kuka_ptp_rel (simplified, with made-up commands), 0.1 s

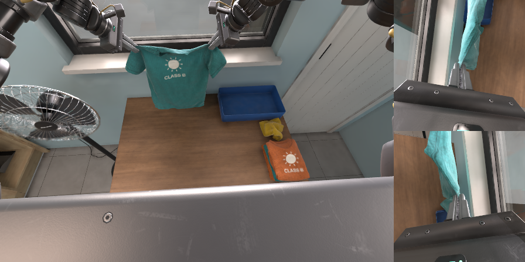R joints 107 22 -115 78 -39 14 55, 700 -94 473, 34 46 -82, 90 9 42, 2. L joints 84 33 -66 73 -74 -2 26, 697 202 473, 35 -46 -82, -90 7 -43, 3. Torso joints 937. Base. Camera 116 -4 855, 48 -3 -88, -6 -100 0

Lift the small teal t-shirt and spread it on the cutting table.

R: PTP_REL {A1 -0.27, A2 0.12, A3 -0.06, A4 0.21, A5 0.20, A6 -0.30, A7 -0.06}
R: GRIP(0.0)
L: PTP_REL {A1 0.33, A2 0.36, A3 -1.57, A4 0.56, A5 1.20, A6 0.63, A7 0.55}
L: GRIP(4.5)
